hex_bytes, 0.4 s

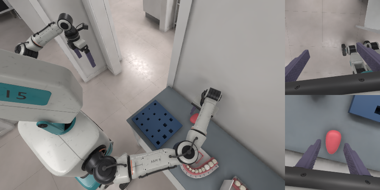R 301 851 344, -1 100 0, -74 -1 67, 62. L -397 641 656, 0 100 0, 79 0 -62, 128. Base. Camera 1786, -5 86 51, 100 5 0

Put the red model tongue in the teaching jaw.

80F80D8EA81B7FC7DE841800800800800800800000800800800
